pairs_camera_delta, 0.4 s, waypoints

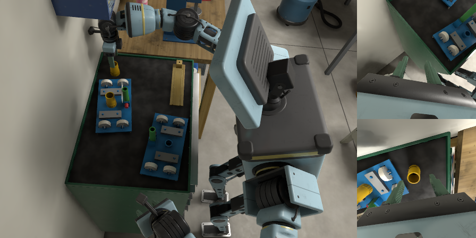R -291 -270 1263, -7 53 84, 6 -84 54, 66. L -99 282 881, -39 5 92, 81 -45 37, 44. Base. Camera 1023, 7 -54 -84

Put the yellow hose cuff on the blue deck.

R: position x=-6 y=+28 z=+32 rotation rx=+0.1 ry=-0.1 rz=+0.1 | L: position x=+0 y=+0 z=+0 | base forward=+0 left=+0 turn_left=+0.0
